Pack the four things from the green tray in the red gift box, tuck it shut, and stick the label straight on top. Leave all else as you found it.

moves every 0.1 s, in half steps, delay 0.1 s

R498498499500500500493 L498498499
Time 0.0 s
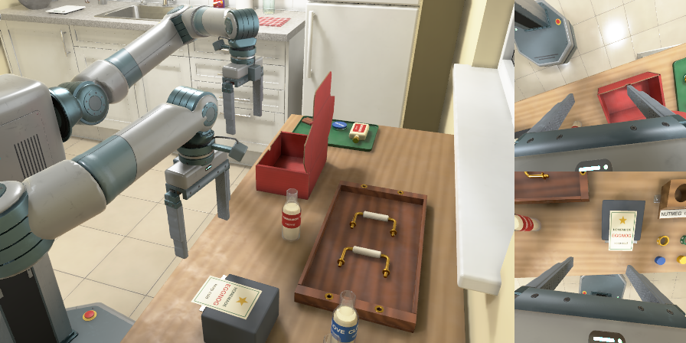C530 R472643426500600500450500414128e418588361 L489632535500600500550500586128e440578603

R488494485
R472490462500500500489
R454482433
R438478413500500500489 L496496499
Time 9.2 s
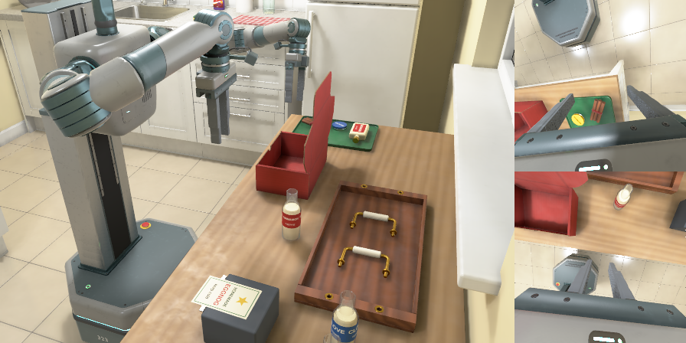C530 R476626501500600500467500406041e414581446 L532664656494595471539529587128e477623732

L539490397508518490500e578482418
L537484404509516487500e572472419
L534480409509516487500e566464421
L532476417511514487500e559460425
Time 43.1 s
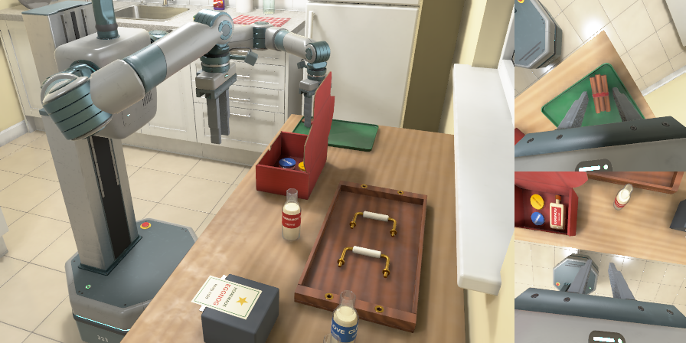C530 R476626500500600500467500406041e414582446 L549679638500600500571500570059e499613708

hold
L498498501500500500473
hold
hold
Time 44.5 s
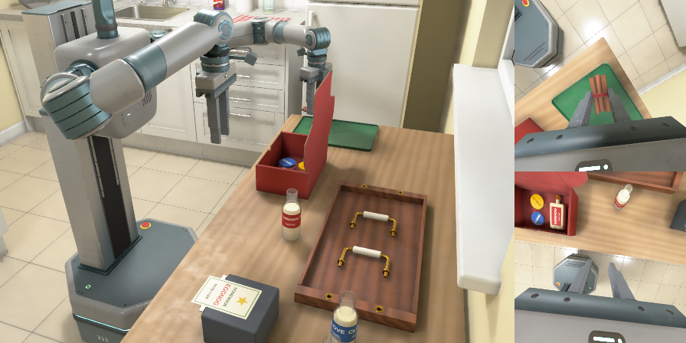C530 R476626500500600500467500406041e414582446 L549665638500600500571500570037e499606707

L498490501
L498496501
hold
hold
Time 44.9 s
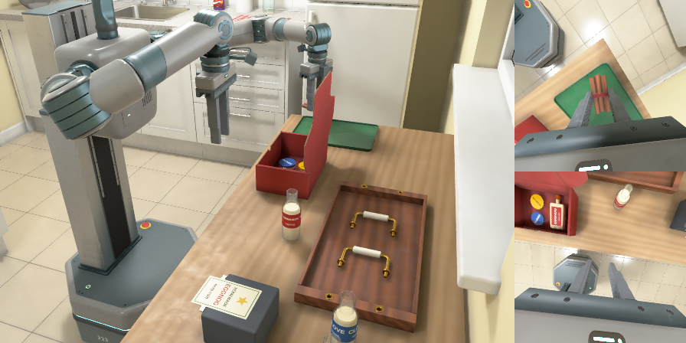C530 R476626500500600500467500406041e414582446 L549663638500600500571500570037e500606707

L487490474500498500500
L476482446500496500500
L463472412502494499500
L455466392502492499500
L450462379500492500500
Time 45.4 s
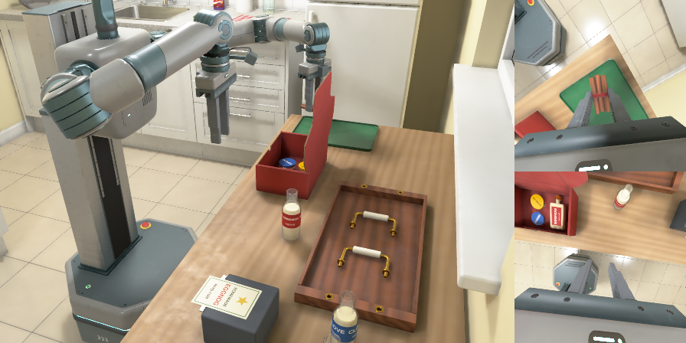C530 R476626501500600500467500406041e414582446 L546661629500600500570500572037e503604700

L447460373500490500500e537476410
L446462371498490501500e535476404
L448464371498488501500e533474396
L452470370498486501500e530478391
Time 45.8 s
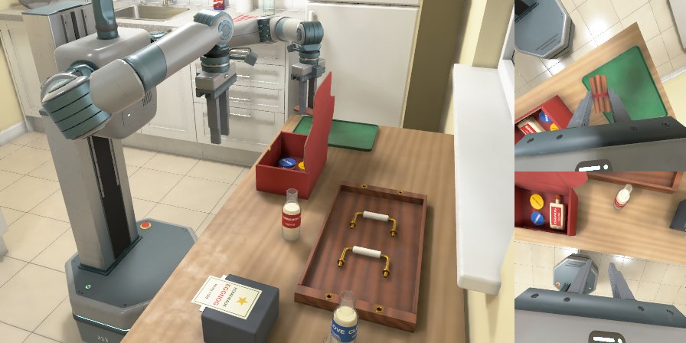C530 R476626500500600500467500406041e414582446 L539656612500600501566499575037e508601689

L455478367500484500500e526482386
L459484364500480500500e522486379
L463488363499478498500e517484374
L464490363498478499500
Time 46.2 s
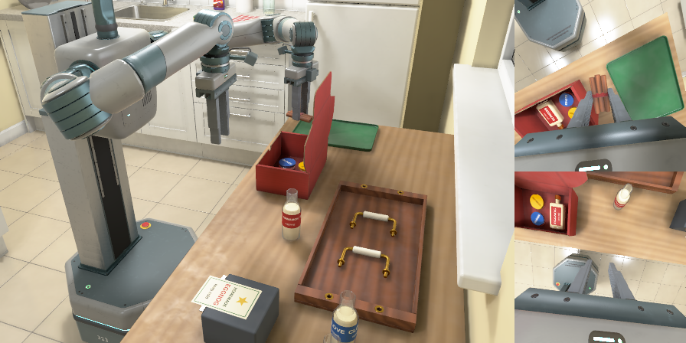C530 R476626500500600500467500406041e414582446 L531651587500600501558500581037e513597666

L463492363498478499500
L463492363498478501500
L463494365500478500500
L465498364500478500500
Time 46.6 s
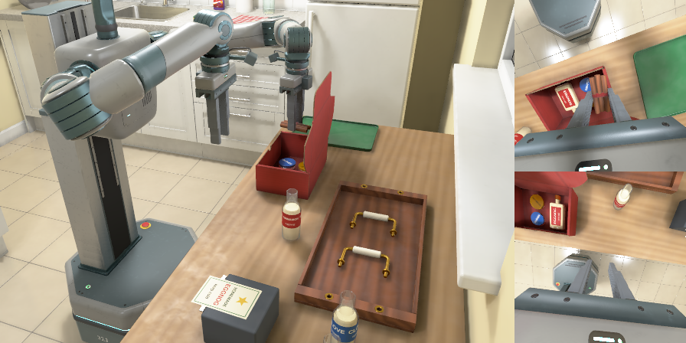C530 R475626500500600500467501406041e414582446 L525650564500600500547500588037e513595645

L466506370499478498500e480496373
L471530388498480499500
L475556411498484499500
L484582444
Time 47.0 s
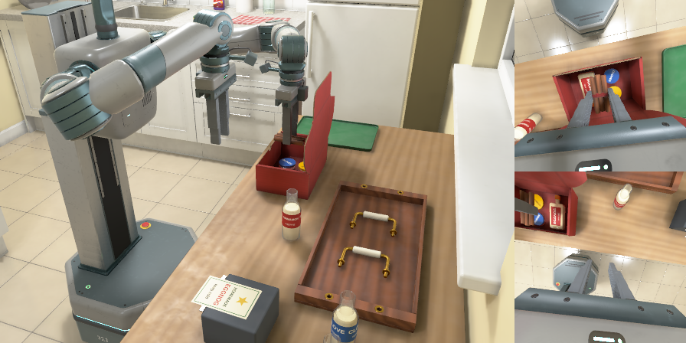C530 R475626500500600501467501406041e414582446 L520653544500600501536499593037e511596626

L491594471
L498590492
L498578501
L499550502
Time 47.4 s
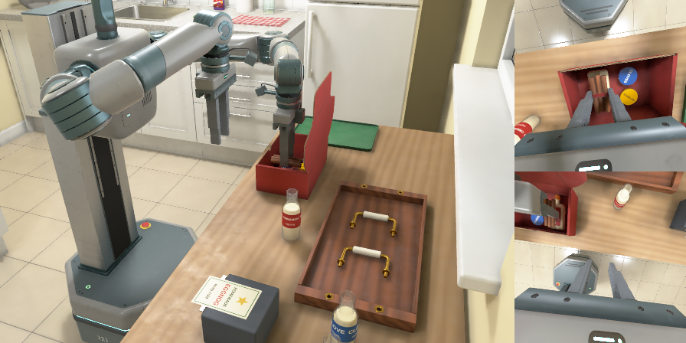C530 R476626500500600501467501406041e414582446 L519667538500600500533500594037e510605623

L499526502500500500514
hold
L499500502
hold
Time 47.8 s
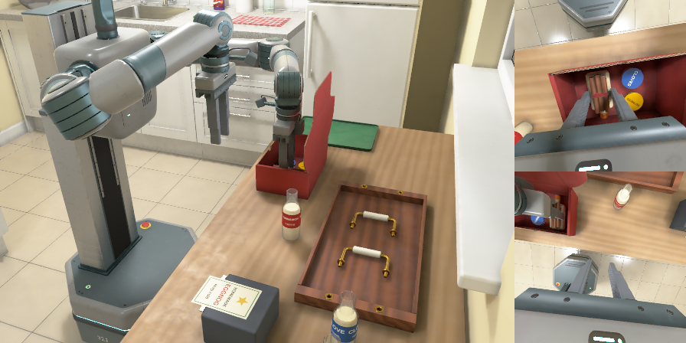C530 R475626500500600501467501406041e414582446 L519672538500600500534500594051e511607623

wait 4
L499498504
hold
hold
hold
L499470502e498478501
L499438504
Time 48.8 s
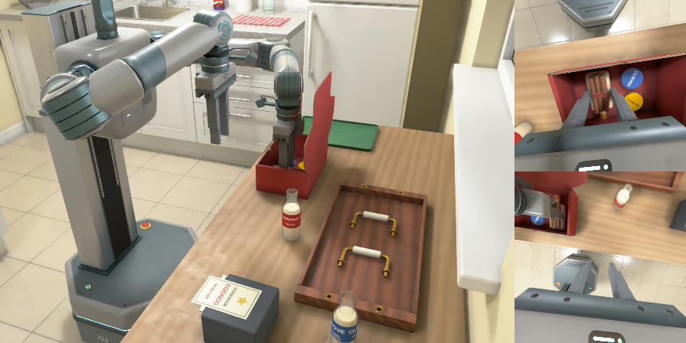C530 R475626500500600501467501406041e414582446 L519672538500600500534500594051e511607623

L502400508499504498500
R501496504500502500500 L502378516500508500500
R518496508500516500500e511480510 L506372531500520500500
R537494509500532500500e521470519 L510376547500532500497
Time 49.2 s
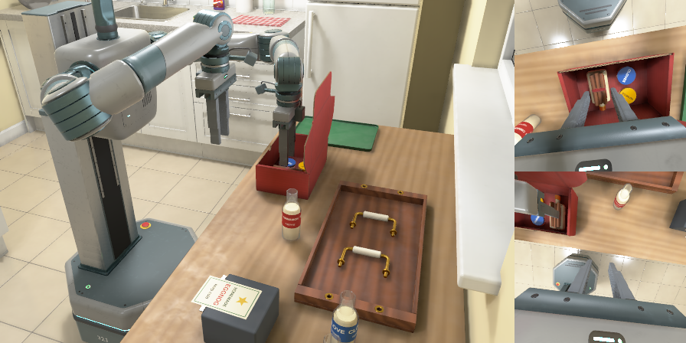C530 R476626500500600501466501406041e414582447 L519657540500600500536500593051e510596625

R552492511500544500500e532466527 L516396560500544500500
R559492514500548500500 L518414568500548500500
R561492513498550501500 L518430570500550500500
R563492511498550499500 L518438570500550500500e503466553
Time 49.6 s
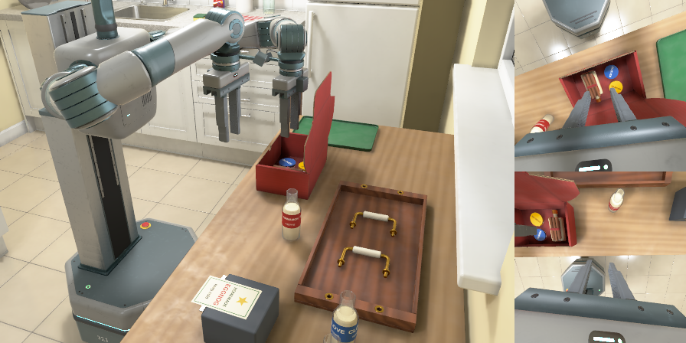C530 R484625502500600501446501416041e420577451 L522641549500600500557500582048e511589633

R561490511498550499500 L518442570500550500500e499456554
R561490513499550498500 L516444570500550500500e495446559
R561490513499550498500 L516444570500550500497e494452557
R561492513499552498500 L518446570500550500500e494460555
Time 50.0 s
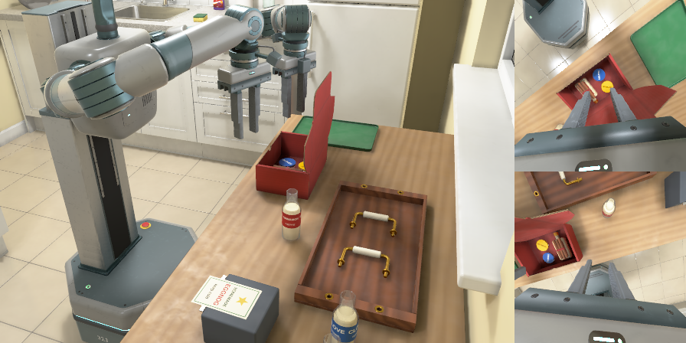C530 R494624503500600500424500435041e427574457 L525632560500600500578500563047e510581643

R561492513500550500500 L519448567500552500500e491460554
R561492513500550500500 L521450565502552499500e490462548
R561492511500550500500 L525454558502552499500e491472537
R561492511499550498500 L531460550502550499500e492478527
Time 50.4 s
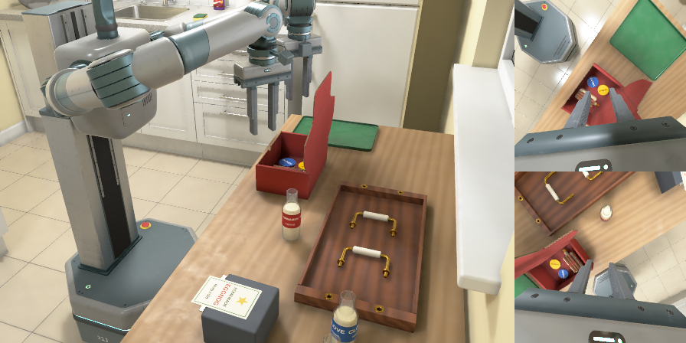C530 R504623505499600500409500459041e434572463 L529623570500600500592500538045e509575652

R561492511499550498500 L539468538500550500497e495486514
R561492511499550498500 L546476527500550500500
R561492511499550498500 L553484515500550500500e499498488
R561492511498550499500 L561492505500550500500e497490472
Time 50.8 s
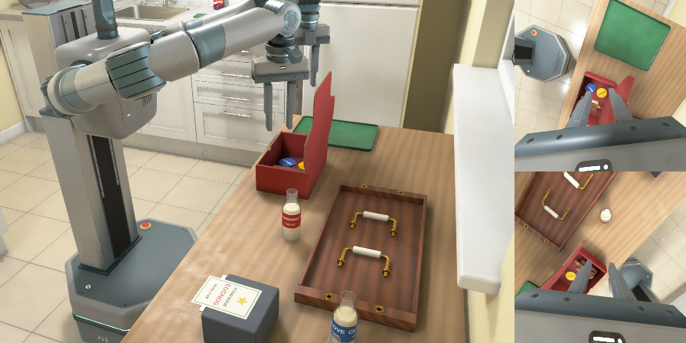C530 R515622507500600500401500486041e440571471 L535618576500600500599500511042e508573654

R561492511498550501500 L568500493500550500500e497494457
R559492512500552500500 L573504485499550498500e501502446
R559490512499550498500 L572508481499548498497e502514437
R556492510499548498500 L563510482499542498500e502518437
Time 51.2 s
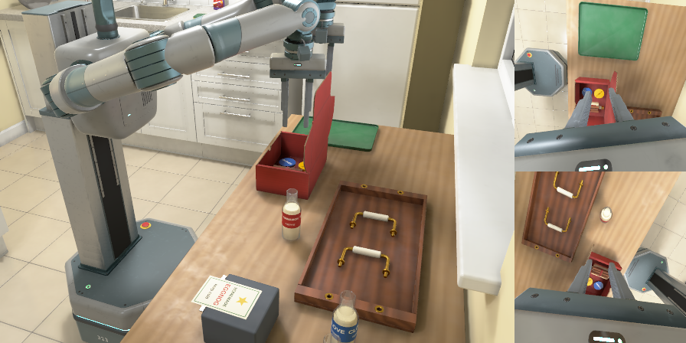C530 R525621509499600500401499515041e448569480 L547618575499600500598501482041e508572647

R539494508499534498500 L542508487499528498500
R520496505
R505496503 L506500498
L500498500499502498500
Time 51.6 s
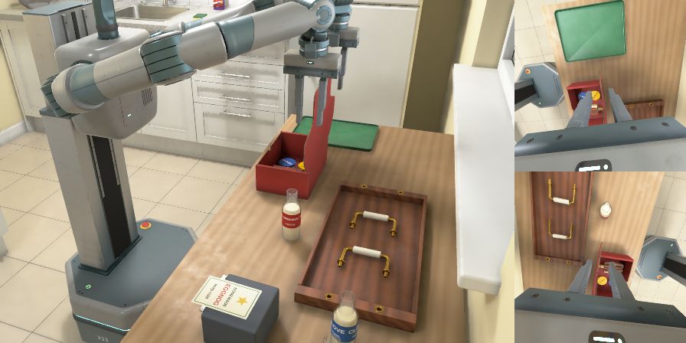C530 R531620510499600500406499533041e451569485 L554620573499600500595501467039e508574642

hold
L498498501
hold
hold
hold
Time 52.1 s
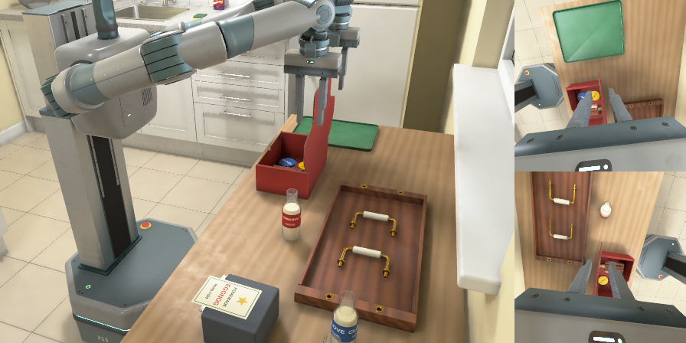C530 R532620510500600500406500533041e451569485 L554620573500600499594500467039e508574642

hold
hold
L498498499
hold
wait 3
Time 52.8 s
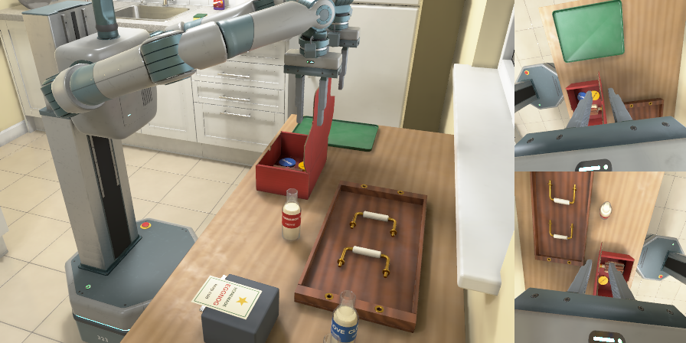C530 R532620510500600500406500533041e451569485 L554620573500600499594500467039e508574642

R499522502500500500492 L496522501500500500493
R498544501500500500485 L496546501500500500486
R498564501 L498564501
R498562501 L500564500
R496544501 L498544501
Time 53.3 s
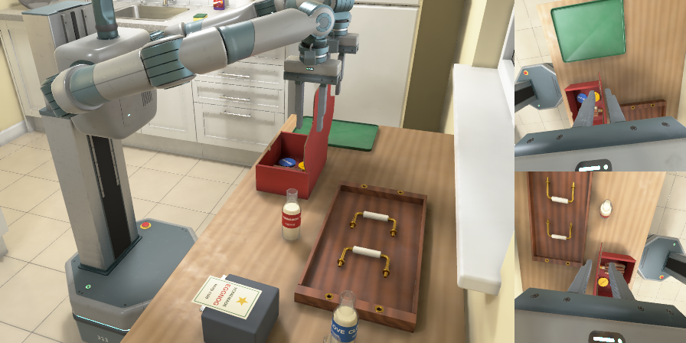C530 R532625510500600500406500533041e451572483 L554625573500600500594500467025e509577644

R496522501 L496522501
R496506501
R496500501500500500475 L496500501500500500475
hold
